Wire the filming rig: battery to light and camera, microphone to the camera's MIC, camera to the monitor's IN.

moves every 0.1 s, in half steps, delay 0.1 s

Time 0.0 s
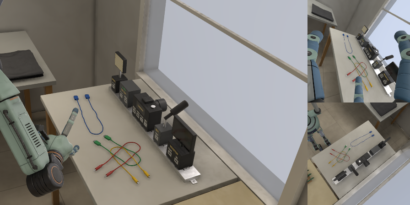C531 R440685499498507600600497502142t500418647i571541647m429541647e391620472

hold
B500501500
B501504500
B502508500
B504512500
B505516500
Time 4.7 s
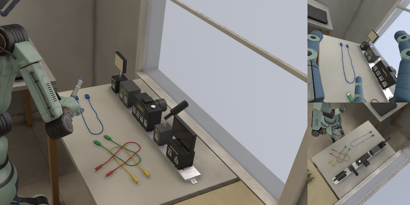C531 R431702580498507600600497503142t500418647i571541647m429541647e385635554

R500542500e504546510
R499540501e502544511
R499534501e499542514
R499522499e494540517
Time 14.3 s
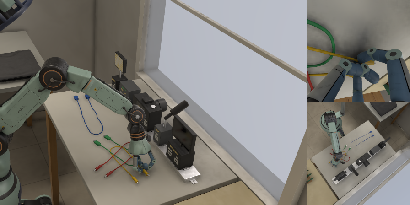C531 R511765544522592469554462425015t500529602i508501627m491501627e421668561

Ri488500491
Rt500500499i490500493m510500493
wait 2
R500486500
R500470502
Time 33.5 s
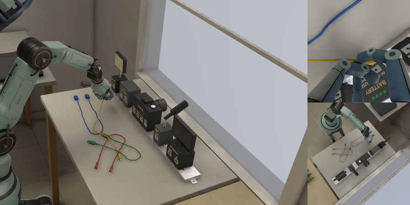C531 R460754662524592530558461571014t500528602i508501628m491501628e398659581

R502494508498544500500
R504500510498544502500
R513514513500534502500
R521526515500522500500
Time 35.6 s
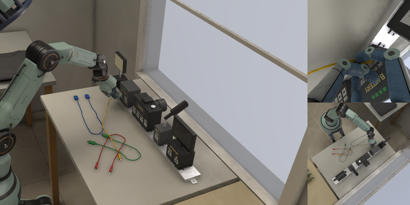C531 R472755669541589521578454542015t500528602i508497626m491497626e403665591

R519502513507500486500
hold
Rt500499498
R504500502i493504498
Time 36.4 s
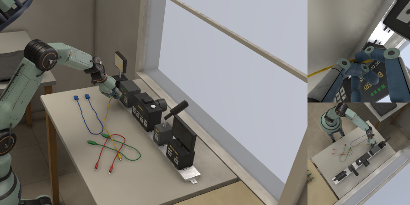C531 R474755670549583525574445539015t500527600i508497627m491497627e401664589

hold
hold
R494488496t500477522i509509505m492509505
R492474494t500454531i512511506m489511506
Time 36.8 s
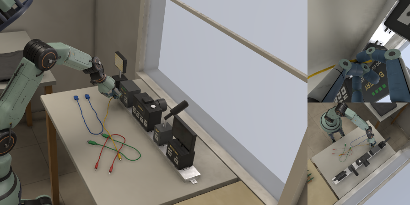C531 R473755670549584525574445540015t500528602i508499628m491500628e401663589

R487458485500500504500i512512506m488512506
R485454475496500508500i505507502m495507502
R482458461491500514500t500490503i499501500m501501500
R476466451489500518500i497499499m503499499
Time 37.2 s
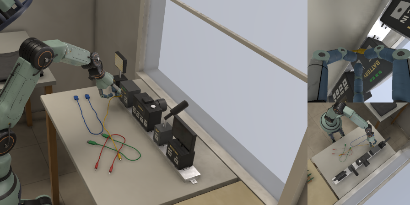C531 R470748666546585524575448540024t500485632i519511634m481511634e398660585

R480476459491500516500m503498499
R485486473495500512500
R495494488
R498498496498500502500
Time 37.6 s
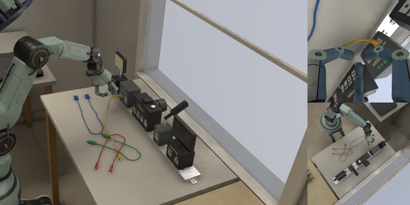C531 R465742658537591520580458543022t500482633i517510633m484510633e395657579

hold
hold
R502500490502506502500
R505500476504514504500
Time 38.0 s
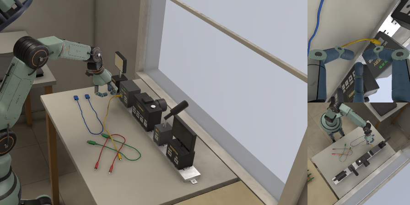C531 R465742657536591519580459543022t500481633i516510633m484510633e395657579

R506496452506526506500
R509494434510538510500
R511496422511546513500
R512496416511548513500
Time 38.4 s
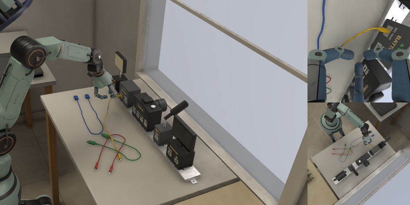C531 R466741648535592517589462525022t500481633i516510633m484510633e393655574

R510494412511550513500
R512494410509552512500
R512496412507552512500
R512498412507552512500
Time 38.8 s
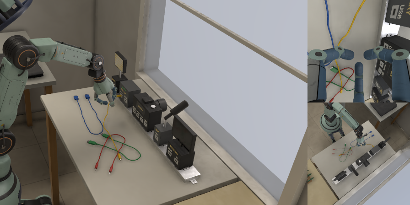C531 R468740629532594513594470487022t500481633i516510633m484510633e389652566

R512498414505552512500
R514500415503552512500
R512502416501552512500
R512504416499552512500
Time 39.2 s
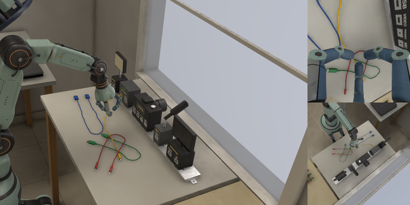C531 R471740610527596507584480450022t500481633i516510633m484510633e386650562

R512504416497552512500
R514506417493552512500
R512508418491552512500
R511510420490550510500
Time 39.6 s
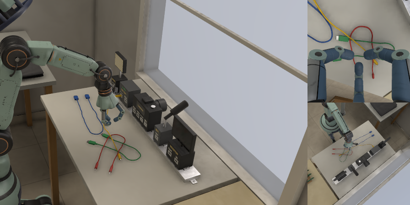C531 R473741592519598497560486421022t500481633i516510633m484510633e387650562

R511510420488550509500
R513512421486552509500
R513512421484550507500
R511512420482550505500
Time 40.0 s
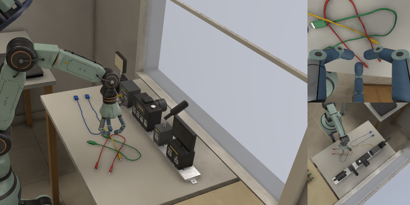C531 R475743574508598484527482405022t500481633i516510633m484510633e392652562

R511512422480550503500
R511516424478548501500
R511524434480540501500
R508530450484530499500
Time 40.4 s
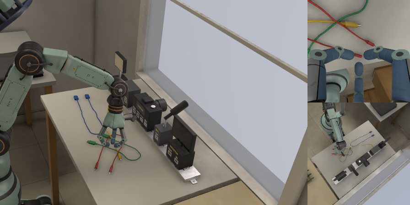C531 R477746556496595469492469405022t500481633i516510633m484510633e400655563

R503532472492516500500
R500530490496506500500
R500518498
hold
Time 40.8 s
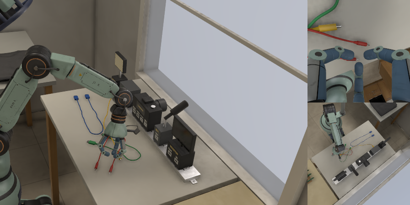C531 R478752549491593464478463410022t500481633i516510633m484510633e406658563

hold
hold
Rt500513506
Rt500518500
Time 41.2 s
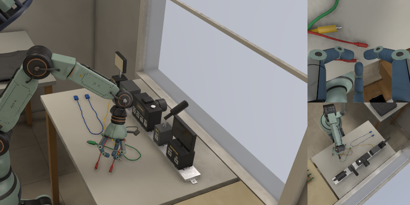C531 R478753549491593463478462410022t500482633i516510633m484510633e406658563

Rt500523490
Rt500525482
Rt500523480
Rt500520479
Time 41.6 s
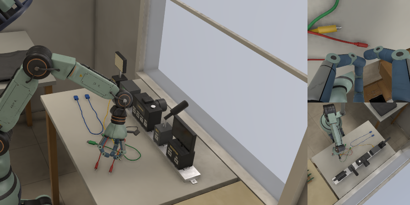C531 R478753549491593463478462410016t500510623i516510633m484510633e406658563

Rt500514482
hold
Rt500504495
hold
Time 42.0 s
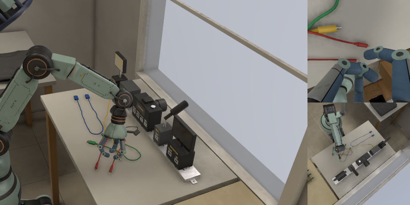C531 R478753549491593463478462410028t500527603i516510633m484510633e406658563

hold
R500512500502496498500t500500499
R502524498504492498500
R502538498504488498500
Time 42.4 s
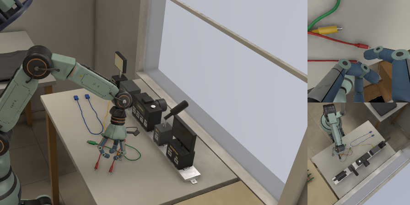C531 R478755549492593464480463409028t500528602i516510633m484510633e406658563

R502548498504486498500
R500544498
R500530500t500500499
R500514500500498500500t500499498
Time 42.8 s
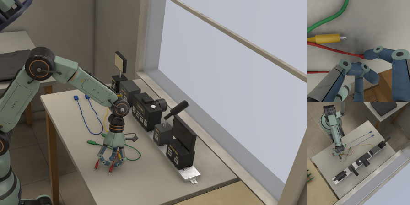C531 R478764549495594466486465407028t500528602i516510633m484510633e408659563

R500504500
Rt500500499
hold
Rt500500501i493496502m507496502
Rt500500501i493496501m507496501
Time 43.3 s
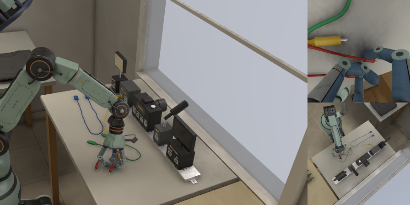C531 R478765549496594466487465407028t500528600i516510633m484510633e409660563

Rt500500502i488493491m512493491
Ri488493491m512493491
Ri489493490m511493490
Rt500500498i488496490m512496490
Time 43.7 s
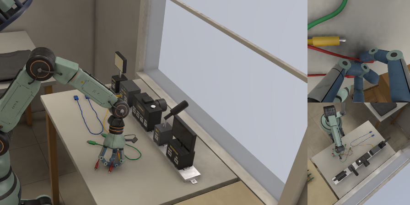C531 R478765549496594466487465407016t500528602i509504630m491503630e409660563

Ri488498490m512498490
hold
Ri488500492m512500492
Rm510500494
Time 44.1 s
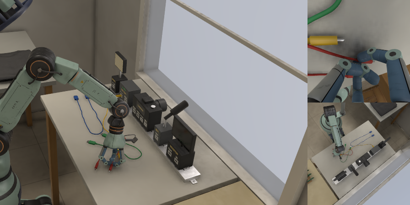C531 R478765549496594466487465407014t500528600i509501628m492500628e409660563

hold
hold
R500488500
R502472500
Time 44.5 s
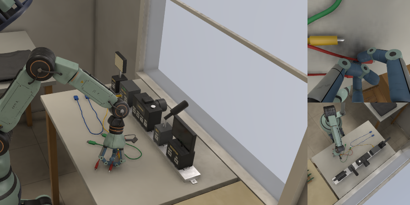C531 R478765549496594466487465407014t500528600i509501628m492500628e409660563

R506456504502490500500
R508448510506478500500
R513460517508464498500
R519478521508452498500
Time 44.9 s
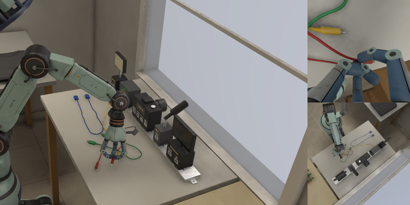C531 R480755550500595468497468405014t500528600i509501628m492500628e404657562

R521490523508446498500
R519494523506446496500
R519496521504446494500
R521496521504448494500
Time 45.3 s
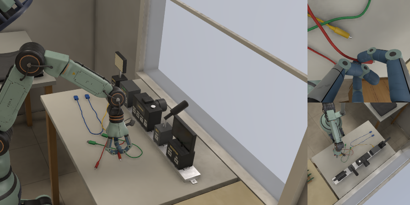C531 R484753555513596475534472410014t500528600i509501628m492500628e400655562

R521496523502448494500
R521496523500446494500
R521498523500446494500
R521498521500446494500
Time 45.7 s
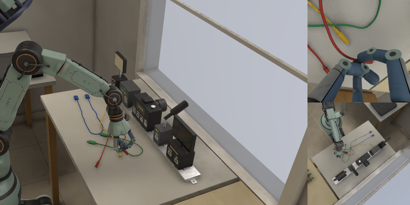C531 R489752561525596484566471430014t500528600i509501628m492500628e397654562

R521500521498446494500
R521500523498446494500
R521500523498448494500
R521500523498448494500
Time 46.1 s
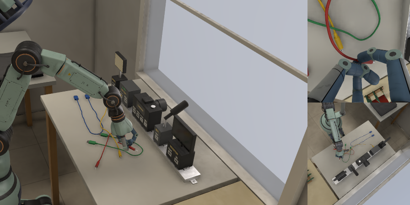C531 R494752566533594495586467462014t500528600i509501628m492500628e397654561

R521502521496446494500
R521502521496446492500
R523502521498446490500
R523502521498446490500
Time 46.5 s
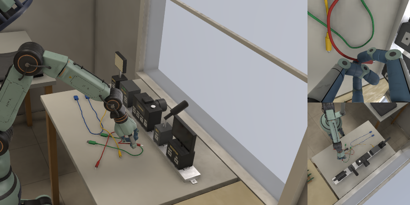C531 R499753571538592507593462499014t500528600i509501628m492500628e399655561

R523502523496448490500
R525506523497450488500
R531518525497454488500
R535530526497462488500
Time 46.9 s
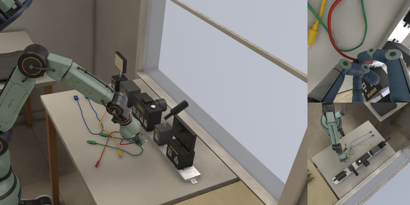C531 R505754576540590520583456534014t500528600i509501628m492500628e403656561

R531532521498478492500
R521524513
R510514506
hold
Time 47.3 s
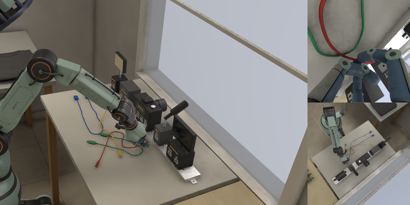C531 R511760580541588524576453545014t500528600i509501628m492500628e411661561

R498500500500498500500
hold
R500500500
hold
R504492504
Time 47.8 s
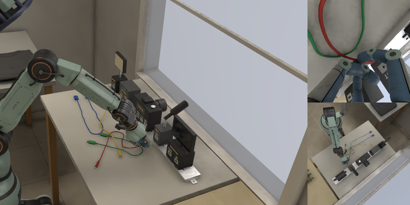C531 R511760580540588525575453546014t500528600i509501628m492500628e411661561

R508484508498502502500
R512480511498502504500
R514480511498500504500
R516488511
